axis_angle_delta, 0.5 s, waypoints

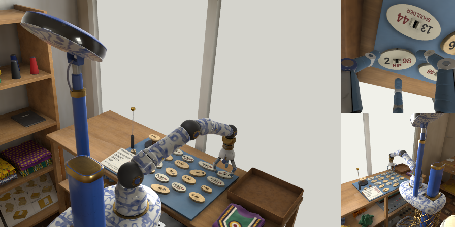R 674 -117 905, 1 0 -100, 17 99 0, 80, tips 0 -48 146, 42 24 146, -41 24 147. Base. Camera -707 -817 1960, 70 57 -43, 64 -76 4

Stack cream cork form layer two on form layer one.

position: 0.0 0.1 0.0; rotation: -1.00 0.03 -0.02 0.1; gripper: 8.0; thumb: 0.0 0.0 0.0; index: 0.0 0.0 0.0; middle: -0.1 0.0 0.0
base: 0.0 -0.5 0.0
